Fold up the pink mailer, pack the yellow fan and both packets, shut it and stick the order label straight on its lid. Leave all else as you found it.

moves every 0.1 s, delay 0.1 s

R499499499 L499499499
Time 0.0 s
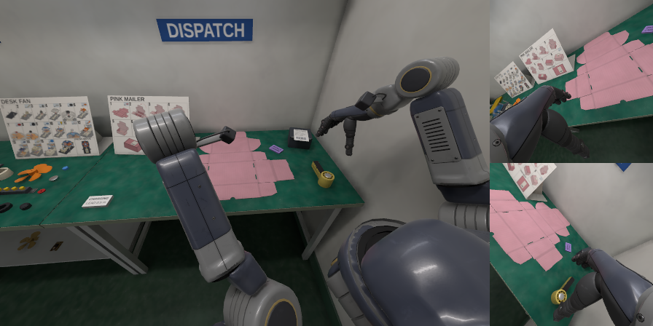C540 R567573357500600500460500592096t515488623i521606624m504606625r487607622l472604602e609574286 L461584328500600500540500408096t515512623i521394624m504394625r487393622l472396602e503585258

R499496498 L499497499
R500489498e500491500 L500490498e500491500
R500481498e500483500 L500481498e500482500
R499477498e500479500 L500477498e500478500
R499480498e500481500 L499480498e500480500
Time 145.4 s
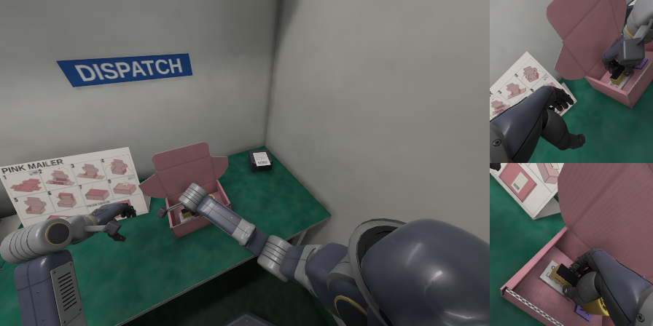C540 R440655349500600501447499585021t515529625i520565626m504565625r488564622l472563609e521629292 L399630318500600509510509401064t515493624i521413626m503414625r488413621l472411609e421633235

Rt500498500i500504500m500504500r500504500
Rt500497500i500504500m500504500r500505500l500505500
Rt500490500i500508499m500508500r500510499l500511500
Rt500492500r500508499
Rl500507500
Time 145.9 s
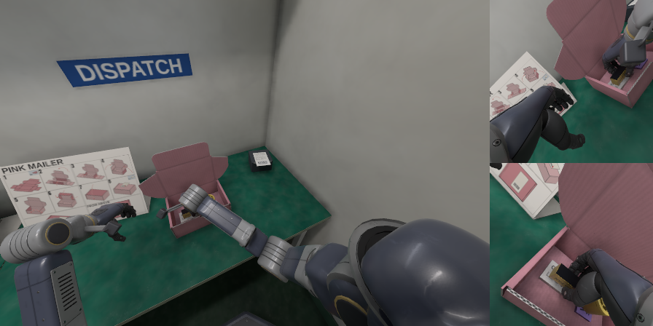C540 R440655349500600502447499585035t515522625i520572626m504572626r488572622l472572609e521629292 L399630318500600509510509401064t515493624i521413626m503414625r488413621l472411609e421633235

Ri501501500r500501500
R501496500
R502481499
R502464498
R502456497
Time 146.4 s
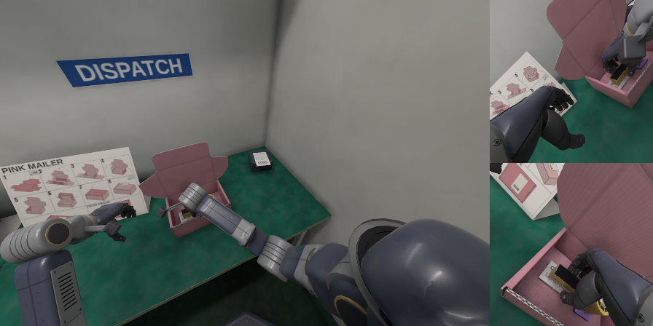C540 R441650349500600502447499585041t515519625i521575625m504575626r488575622l472576609e520627294 L399630318500600509510509401064t515493624i521413626m503414625r488413621l472411609e421633235

R501458497
R501474498
R501491499
hold
hold
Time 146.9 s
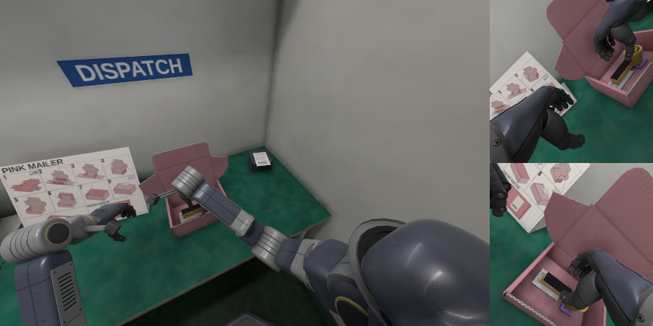C540 R441636348500600502447499585041t515519625i521575625m504575626r488575622l472576609e517624297 L399630318500600509510509401064t515493624i521413626m503414625r488413621l472411609e421633235

hold
R509477498505501503500t500501500m500499500 L509499500502504500500t500498500i500502500m501502500r500502500l500502500
R518455497511502507500i500499500r500499500 L517500502503508500500t500494500r500504500l500504500
R523447496513503508500 L521500502504509500500t500496500i500503500m500503500r500503500l500501500
R523448496513503507500t500501500e507499504 L521500502504509500500t500494500i500503500m500502500r500504500l500503500
R522448497513503507500e505497507 L521500503504509500500t501484498i500509499m500505499
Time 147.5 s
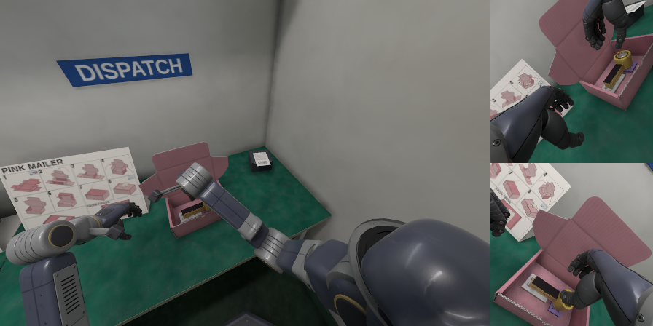C540 R448618348491598517451481585039t515520625i521574625m504574625r488574622l472576609e520625297 L406630319502599514499514401058t515489624i521416626m504416625r488416621l473414609e423634233

R521449498513503507500m500499500l500499500 L520500503504509500500t500499500i500501500m500501500r500504500l500505500
R516452500513503507500 L520501503504509500500t500493500i500504500m500504500
R511455505513503507500t500502500i500499500r500499500 L520500503503509500500t499504501r500503500l500501500
R500462514510502505500t500501500 L520500502503509499500t500498500i500502500m500501500r500502500l500502500
R488469523507500504500t500501500m500499500l500499500 L520500503504509499500t500493499i500505500m500502500r500503500l500503500
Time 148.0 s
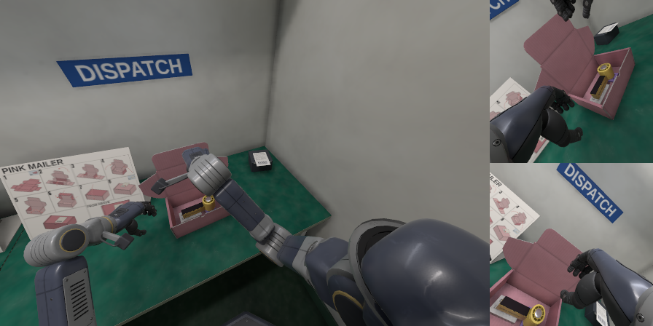C540 R455592350480589541460454579037t515521625i521573625m504573625r488574622l472576609e519622302 L417631321505598520483520404045t515481624i521422625m504421625r488421621l473419610e426635231

R476476531506500503500 L518502503504509500500t500499500i500501500m500501500r500503500
R470481536506500503500i500499500 L515504502504508500500t500494499i500504500m500503500
R467483538506500503500 L511512501503505500500t500504500i500501500m500503500
R469484536506500503500 L508518500501503500500i500501500
R482489522 L505512500t500505501i500499500
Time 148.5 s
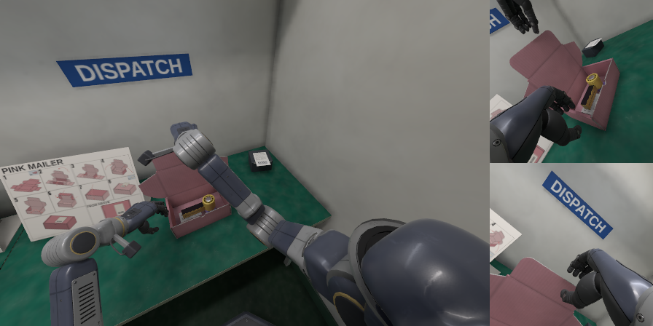C540 R441580369476583550462445574036t515521625i521572625m504572625r488573622l472575609e511610310 L425635323508597525470526408038t515478624i521426625m504424625r488424622l473422610e430637227

R495496507 L502503500
L501500499
hold
R501500499500500501500
hold
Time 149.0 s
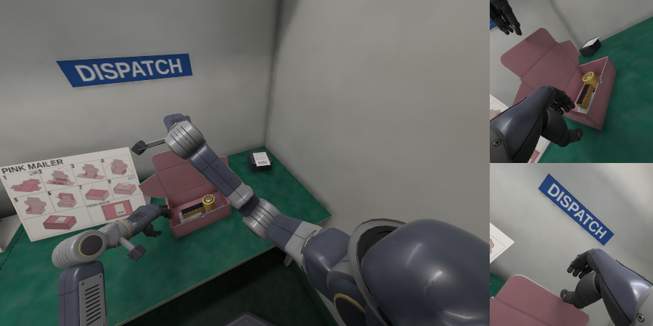C540 R437578373475582552463443573036t515521625i521572625m504572625r488573622l472575609e511609311 L425637323508597525469526408042t515482625i521425625m504425625r488424622l473422610e430637227

R502508496t500503500i500499500m500499500r500497500l500497500 L500505499
R505523491501500500500t500510498i500495499m500497499e513517491 L500514499
R506531490t500505500i500495500m500495500r500495500l500495500 L501518499
R504529495t500503500i500496500m500495500r500495500l500496500 L501514499
R501520499t500501500i500500501m501500500 L501508499
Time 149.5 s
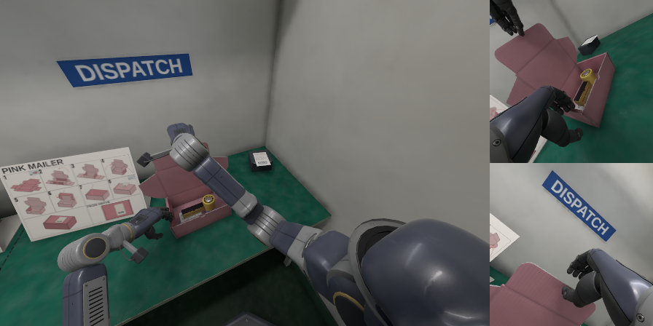C540 R439588370475581552463442572025t515528624i521567625m504568625r488569622l472571609e516617306 L425643323508597525469526408042t515482625i521425625m504425625r488424622l473422610e433638224

Rt501512497i500494499m500497499l500498500
R500502500t500503500i500498500m500499500
Rt500508498i500495498m500496499 Lm500500501
Rt499498502i500497501m500496501r500495500l500495500 Li500501500
Rt499500501 Lm500500502
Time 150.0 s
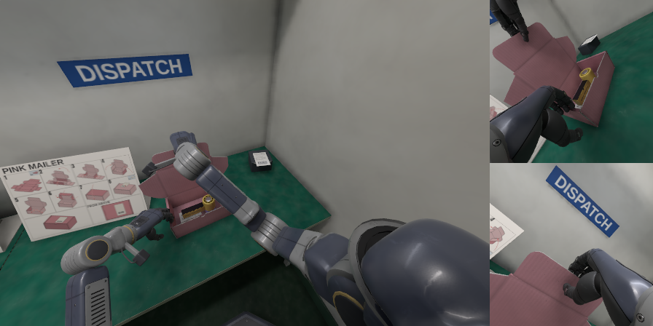C540 R439592371475581552463442572014t516535623i521563624m504565625r488566622l472568609e517618305 L425643323508596526469527409042t515482625i521424625m504425624r488424622l473422610e433638224

Rt500499502i500498501m500496501r500495500l500495500
Rt500503501i500494500m500495500r500495500l500495500 Lm500499502
Rt500504500i500494500m500494500r500495500l500495500
Rt500501500i500494500m500494500r500495500l501500500
Ri500493499m500494499r500495500l501501500
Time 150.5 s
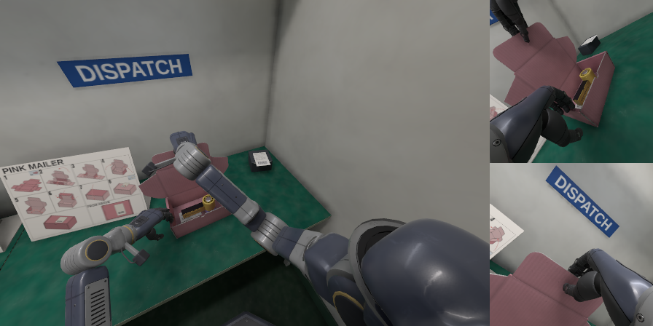C540 R439592371475581552463442572008t515534625i521556626m504558626r488557622l472562610e517618306 L425643323508596526469527409042t515482625i521425625m504425625r488424622l473422610e433638224

Ri500498499m500494499r500495500 Li499501500
Rt501510497i500495498m500499499r500494500l500499500
Rt502521492i499491496m500498498
Rt503530488i499487495m500496497r501496498l500498499
Rt503529487i499487494m501494496r501494497l500498499 Lm499498502
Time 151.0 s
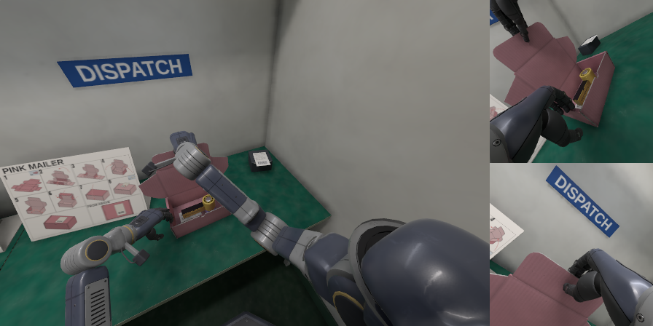C540 R439592371475582552463442573002t515536624i521553625m504553624r487553623l473562610e517618306 L425643323508596526469527409042t515482625i520425625m504425625r488424622l473422610e433638224

R502500498504500503500m501494497r501493497
R504501494511500506500t503527488i498488495r501494497l500499500
R505502491516500508500r501494497 Li501500500
R505502490517501509500r501493497
R506504489517501509500r501494497
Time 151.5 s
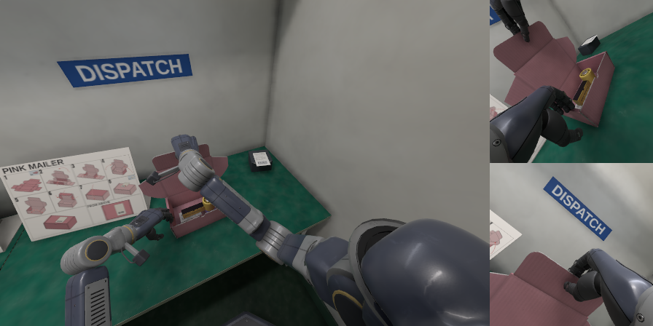C540 R440593368468570564468428562000t515537624i521553625m505553624r487553622l472562609e523627297 L425643323508596526469527409042t515482625i521425625m504425626r488424622l473422610e433638225

R508507487517500509500
R510510484516500509500 Lm500497501
R510513482516501508500
R510518481513501507500
R510523481509500505500
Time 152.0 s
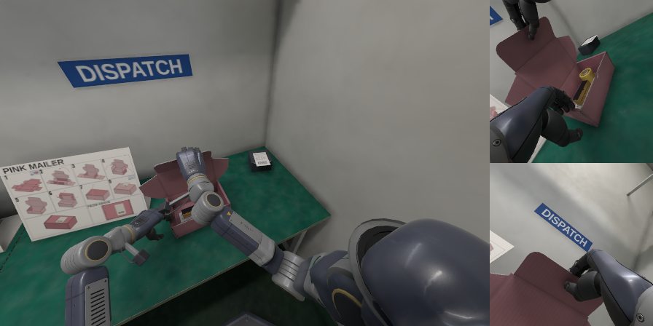C540 R444596360460542581480409538000t515539624i520553625m505553624r488554622l473562609e533636278 L425643324508596526469527409042t515482625i521425625m504424625r488424622l473422610e433638225

R509527484507500504500t503524489r501492496l500498500
R506531489505500503500t503521490i500486494m500492496l500499500
R504533493t501511496i500493497m500496498r501496498
R503530493498500500500t499500500i499500500m500500501r500501501l500501500 Li499500500
R502528495496501499500t499500500i499502500m500503501r500504501l500503500 Lm500498501
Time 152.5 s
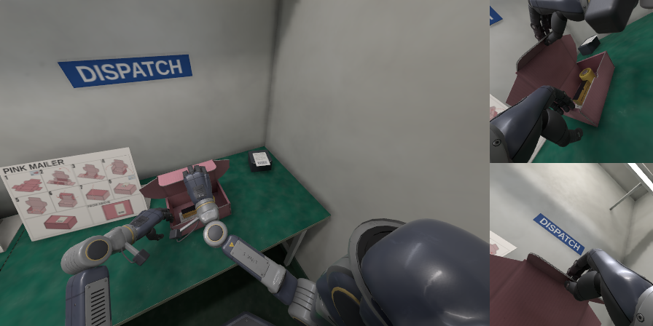C540 R448608353458531585485405528000t515539624i521553625m505554624r488552621l473560609e540639266 L425643324508596526469527409042t515482625i521425625m504424625r488424622l473422610e433638225

R500529500493501497500t500499499i499502500m500502500r500504501l500504500
R497528506490500496500t500503499i500498499m500498499r500501500l500502500
R495526511489500495500t500504498i500497499m500496498r500501500l500502500
R495521511490500495500t501499498i500505498m501499497r500511499l500508500
R497512508493500497500t501485500i500517499m500509498r500515499l499516500
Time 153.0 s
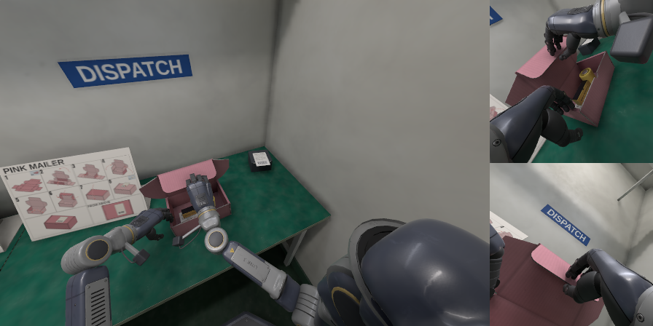C540 R447620354460544580479410539008t514536624i520558626m504560626r488557623l473564609e540639266 L425643324508596526469527409042t515482625i520425625m504424625r488424622l473422610e433638225

R499505503i500519498m500514500r500512499l500512500 Li501500500m500499502
Rt500489501i500514498r500509499l500506500
R502497498m499506500r500505500
R504492493t500498501i501501500m499504501
R506487490t500498500r500502500l500501500
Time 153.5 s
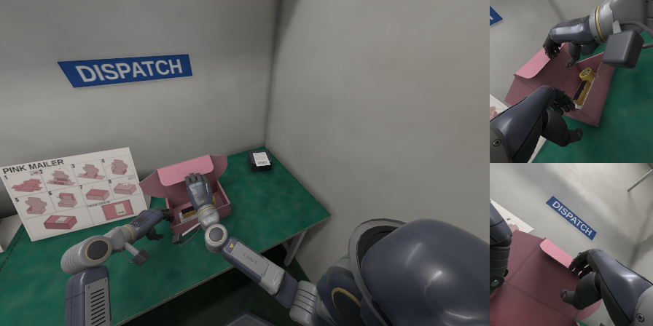C540 R447621354461548578478412543042t515520624i521581624m504574625r487574622l473577609e540639266 L425643324508596526469527409042t515482625i521425625m504425625r488424622l473422610e433638225

R506483488i501496501m500503501
R505479490498500499500i500496501m500501500 Lm500498501
R503474495495500497500i500495501m500499500
R501472500492501496500
R499472504490501495500i500496500 Lm500498501
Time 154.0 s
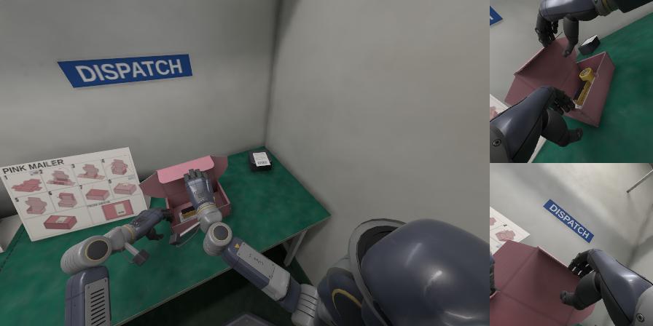C540 R449610350462553576476415547043t515519624i521577625m504576626r487576621l473578609e538638269 L425643324508596526470527409042t515482625i521425625m504425625r488424622l473422610e433638225

R505478507488499496500 L500493500498499499500i499500500
R517488511486497498500i500499500 L499472501
R527494513485496500500 L496459501499495497500
R530496514485496501500 L492463500500489494500m500501499
R529496514485496501500e504495518 L489471501500485491500
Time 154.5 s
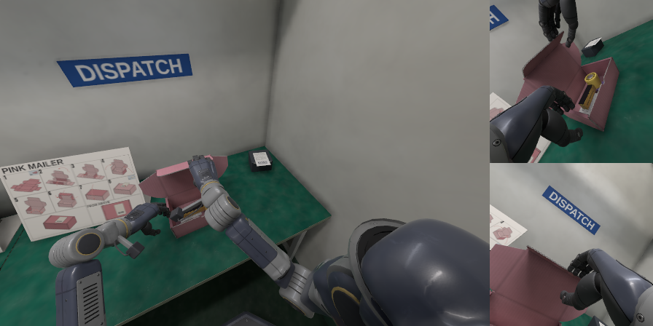C540 R457603354462572559470431566041t515519624i521575625m504575626r487576621l473578609e536637278 L424631324510596525476527407043t515482625i521425625m504423626r488424622l473422610e428636230

R528496514485496501500e505493522 L487475502499484490500
R528497515485496501500 L486476503499484490500m500501500e486494511
R528497515485496501500 L486476503499484491500
R529497514484496501500i500501500 L486475502500484491500
R529496514484496501500 L487474501500484491500
